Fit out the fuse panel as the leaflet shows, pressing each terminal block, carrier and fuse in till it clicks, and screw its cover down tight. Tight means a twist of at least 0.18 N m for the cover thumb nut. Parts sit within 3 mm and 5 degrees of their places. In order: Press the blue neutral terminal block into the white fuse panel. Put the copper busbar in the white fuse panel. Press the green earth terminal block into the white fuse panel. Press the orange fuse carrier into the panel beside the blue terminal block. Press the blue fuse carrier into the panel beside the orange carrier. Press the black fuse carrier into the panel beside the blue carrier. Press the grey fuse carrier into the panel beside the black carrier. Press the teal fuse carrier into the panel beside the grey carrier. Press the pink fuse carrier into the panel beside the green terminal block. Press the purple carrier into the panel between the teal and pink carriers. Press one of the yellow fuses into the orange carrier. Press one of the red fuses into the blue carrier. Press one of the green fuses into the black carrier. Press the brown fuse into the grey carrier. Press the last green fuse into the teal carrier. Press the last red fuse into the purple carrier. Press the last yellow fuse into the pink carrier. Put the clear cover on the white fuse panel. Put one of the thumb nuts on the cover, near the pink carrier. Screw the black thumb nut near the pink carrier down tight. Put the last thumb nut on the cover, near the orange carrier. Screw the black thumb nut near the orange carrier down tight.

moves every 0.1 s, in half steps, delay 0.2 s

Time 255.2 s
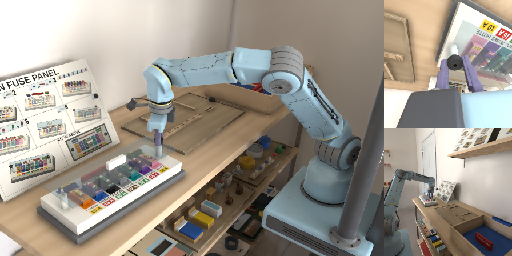C528 R482649503499600500490500401025e559581479

hold
hold
hold
hold
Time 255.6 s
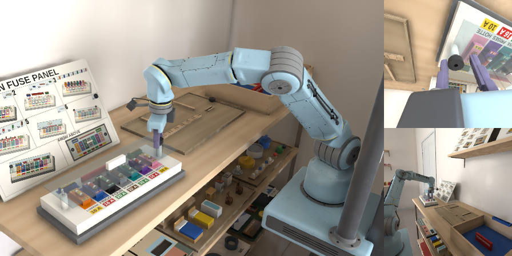C528 R482650503499600500488500401038e559582479

R501486504
R503474511501498498500
R511466534501488498497
R519470557499478498497
R529484583499472496497
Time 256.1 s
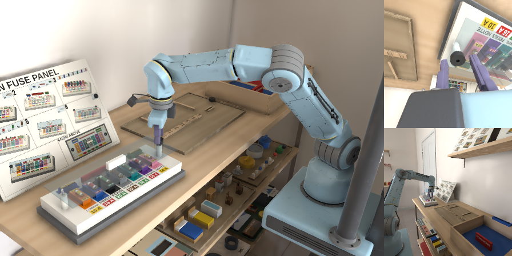C528 R483645507500600501492501400038e560580481

R532504592500468494500
R533512596502464494500
R535512599502464494500
R535512597502464494500
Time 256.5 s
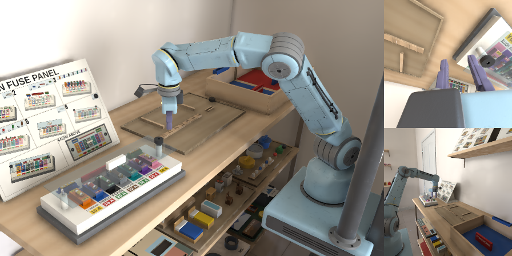C528 R490644526504600501516500401035e561575493

R535514599502464494500
R533512596504464495500
R533512598504466495500
R533512598504464495500
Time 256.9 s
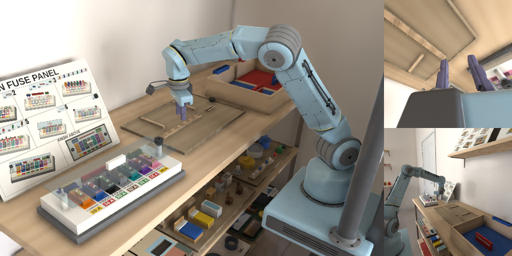C528 R498647548507600504543500410035e561573504

R535514599504464495500
R535512599504464495500
R533512596505466495500
R533512598505466495500
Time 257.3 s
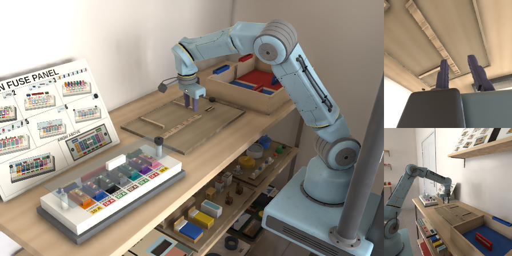C528 R505650570510599508566500425035e560573516

R534512601505464497500
R531512598505464497500
R533512596505464497500
R532512600507464498500
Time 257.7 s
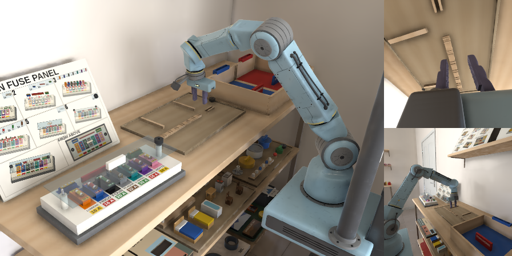C528 R513653592509599514584500445035e560574528

R532510600507464498500
R532512600507464498500
R531514596507466498500
R528518585506470500500
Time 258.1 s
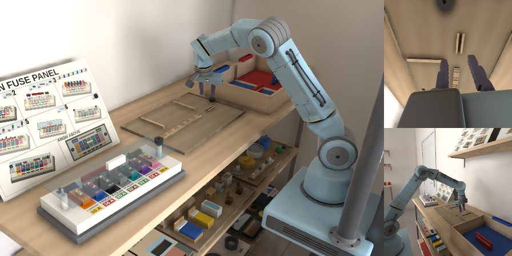C528 R520655614506598521596500471035e561576541

R525526575504474499500
R514536546502484499500
R505538518502492501500
R499524502
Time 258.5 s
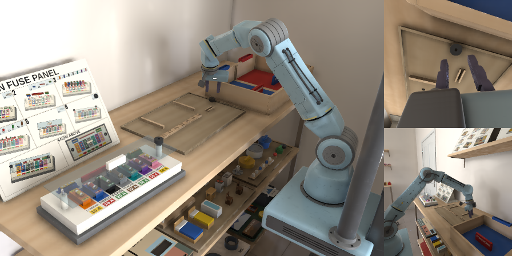C528 R525661630503597524599500489035e563580552

hold
hold
hold
R502510499
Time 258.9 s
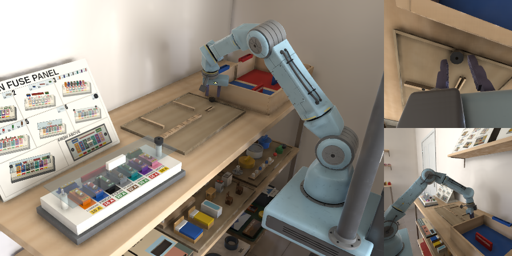C528 R525664630502597525600500490035e562581553

R502522499502502499500
R500526500
R500522500500500500500
R504514499
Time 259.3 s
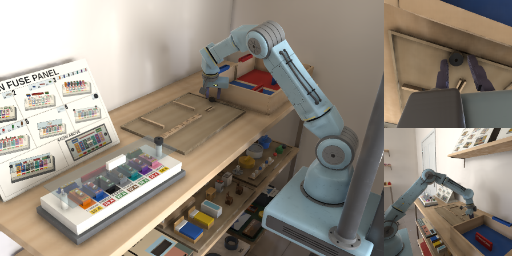C528 R525668630503596526599500489035e561582553

R504506499
hold
R502500501
R502500501500500500465
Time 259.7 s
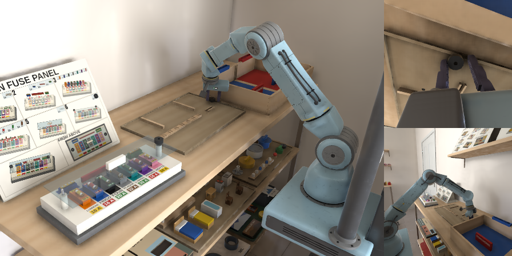C528 R526670630503597526599500490035e561583553

hold
hold
hold
hold
